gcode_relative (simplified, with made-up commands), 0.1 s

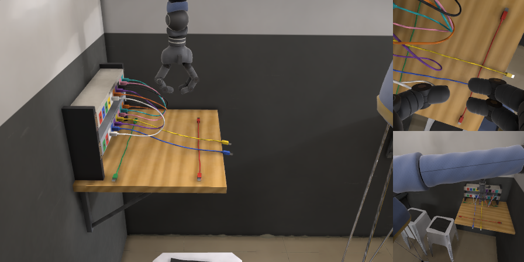R 670 -610 1083, 3 -2 -100, -96 -28 -2, 23, tips 0 -24 159, 15 22 160, -15 22 160. Base. Camera 593 594 1557, 0 -88 -47, -100 -1 1

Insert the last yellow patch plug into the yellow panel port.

G91 G1 X-20.7 Y-2.5 Z-14.8 A-0.6 B-0.7 C9.3 S23.6
